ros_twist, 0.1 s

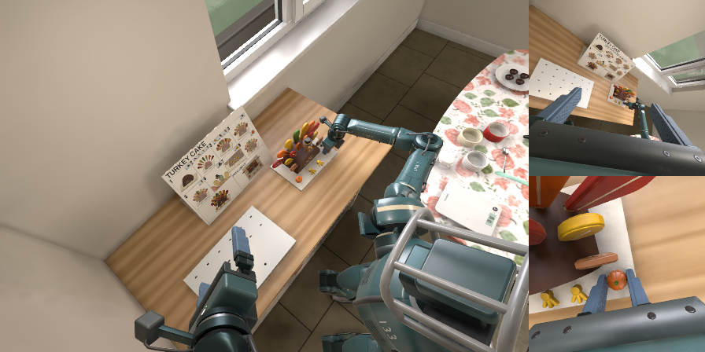R 165 -654 31, 14 -10 -99, -66 -76 -1, 31. L 449 -23 651, 22 -74 -63, -51 -64 57, 110. Base. Camera 338 65 1114, 9 -47 -88, -100 -4 -8

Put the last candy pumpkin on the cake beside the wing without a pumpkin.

right_twist: {linear: {x: 0.001, y: 0.000, z: -0.004}, angular: {x: 0.00, y: 0.00, z: 0.00}}
right_gripper: {position: 0.026}
left_twist: {linear: {x: 0.000, y: 0.000, z: 0.000}, angular: {x: 0.00, y: 0.00, z: 0.00}}
left_gripper: {position: 0.110}
cmd_vel: {linear: {x: 0.000, y: 0.000}, angular: {z: 0.00}}
